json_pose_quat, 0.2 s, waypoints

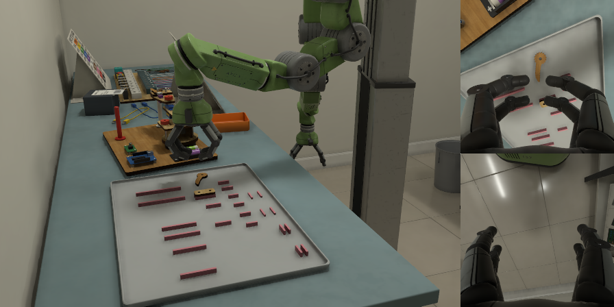R 71 -458 519, 0 0 -100, 99 13 0, 126, tips 18 -74 147, 18 74 147, -18 74 147, -18 -74 147. L 419 413 891, -1 0 -100, -100 5 1, 22, tips 19 19 131, 18 -19 131, -18 -19 130, -18 19 131. Base. Camera 246 1480 1314, 8 -93 -36, -100 -7 -3
{"right": {"position": [0.071, -0.458, 0.519], "rotation": [0.000, -0.659, -0.752, 0.000], "gripper": 0.126, "thumb": [0.018, -0.074, 0.147], "index": [0.018, 0.074, 0.147], "middle": [-0.018, 0.074, 0.147], "ring": [-0.018, -0.074, 0.147]}, "left": {"position": [0.419, 0.413, 0.891], "rotation": [0.003, 0.688, -0.726, -0.002], "gripper": 0.022, "thumb": [0.019, 0.019, 0.131], "index": [0.018, -0.019, 0.131], "middle": [-0.018, -0.019, 0.130], "ring": [-0.018, 0.019, 0.131]}, "base": [0.000, 0.000, 0.000]}

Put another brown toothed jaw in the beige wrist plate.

{"right": {"rotation": [0.001, -0.658, -0.753, 0.001]}, "left": {"position": [0.415, 0.413, 0.865], "rotation": [-0.002, 0.685, -0.728, 0.002], "gripper": 0.023, "thumb": [0.019, 0.020, 0.131]}}
